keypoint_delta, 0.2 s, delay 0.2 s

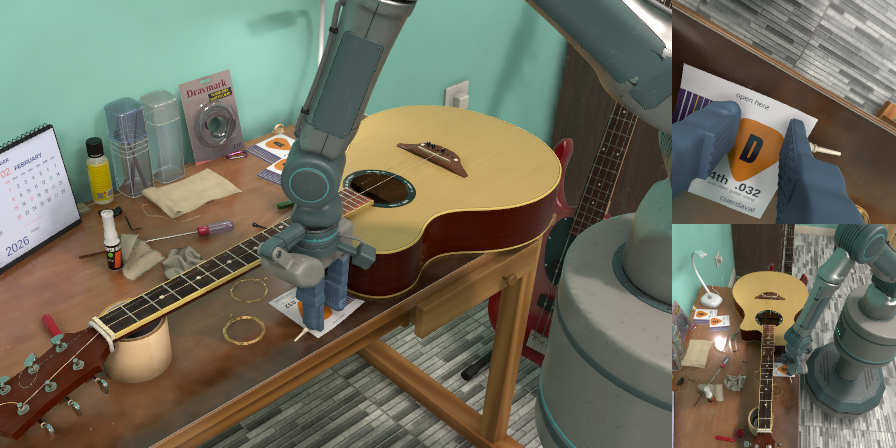R -21 773 904, 1 100 2, -59 2 -81, 33. Camera 786, 1 56 83, 100 -1 0

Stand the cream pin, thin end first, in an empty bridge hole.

R491499487500500501500500501
